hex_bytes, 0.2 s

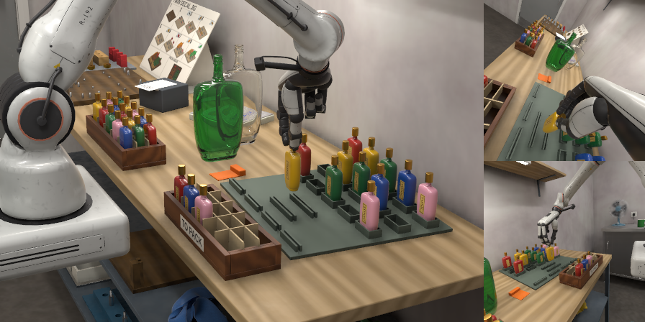R 113 565 1649, 1 100 2, -13 -2 99, 6, tips 22 53 176, 33 79 177, 9 81 178, -14 59 81, -31 59 73. Base. Camera 742, 0 35 94, 100 0 0

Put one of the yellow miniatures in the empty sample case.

97A6177B27FA7E17DFFFF8008008008008008008008008007FF8147FB800800800800800800
